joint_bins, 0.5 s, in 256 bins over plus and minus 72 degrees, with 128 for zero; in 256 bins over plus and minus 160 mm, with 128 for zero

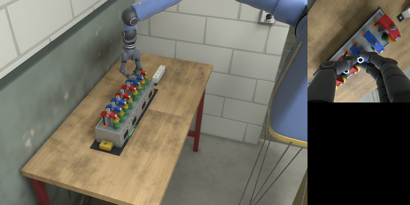R joints 99 27 -121 76 -66 15 -85, 918 -232 210, 0 0 -100, -71 -71 0, 2, tips 0 -13 176, 15 13 178, -15 11 178. Torso joints 912. Base. Camera 250 1156 1162, 29 -75 -60, -93 -36 0

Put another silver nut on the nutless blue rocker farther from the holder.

121 131 142 126 118 120 214 0 128 125 129 128 130 129 128 130 129 127 128 128 128
